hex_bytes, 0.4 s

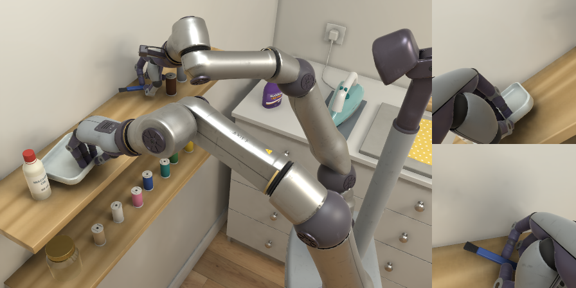R -165 640 938, -32 94 -10, -35 -2 94, 0, tips 17 38 112, 24 61 114, 5 32 79, -11 28 70. L -225 614 654, -32 93 17, 83 36 -43, 0, tips 17 -45 135, 23 -61 137, 6 -59 138, -13 -60 133. Camera 1892, 2 66 75, 100 -3 0

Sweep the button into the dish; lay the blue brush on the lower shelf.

8077FC7F2800800800FFF8008008008008008008008008008008008008078127EB800800800FFF800800800800800800800800800800800800
